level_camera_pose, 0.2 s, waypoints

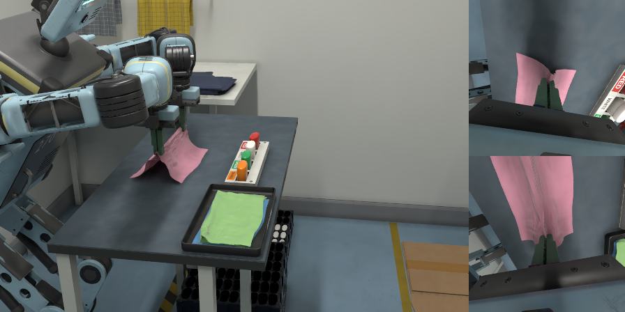R -210 560 1421, 1 100 1, 98 0 -21, 2. L -168 562 1612, 0 100 0, 98 0 -20, 2. Base. Camera 642, -1 38 93, 100 2 0
R447640605501600501598500479002 L458641653500600500598500480002 B500500500

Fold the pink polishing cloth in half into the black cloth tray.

R448634605501600501598500479000 L458635653500600500598500480000
